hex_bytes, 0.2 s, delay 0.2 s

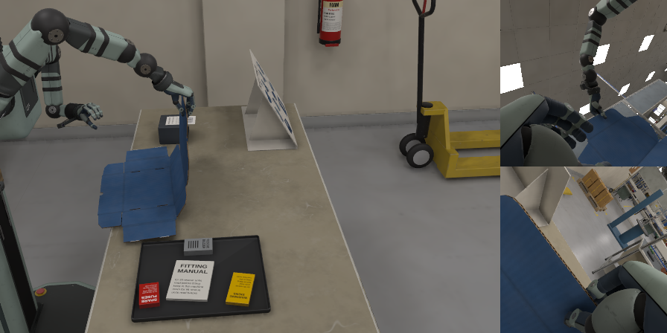R -213 695 1539, 6 100 0, 96 -6 27, 0, tips 12 34 104, 18 43 105, 4 43 106, -9 42 102. L -587 850 1805, 64 38 -67, -27 93 27, 35, tips 13 -15 104, 18 -63 106, 4 -63 105, -11 -64 102. Base. Camera 975, -1 50 86, 100 1 0

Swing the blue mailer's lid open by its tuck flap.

800800800800800800FFF8008008008008008008008008008008008008008008008008008008F6800800800800800800800800800800800800800800800
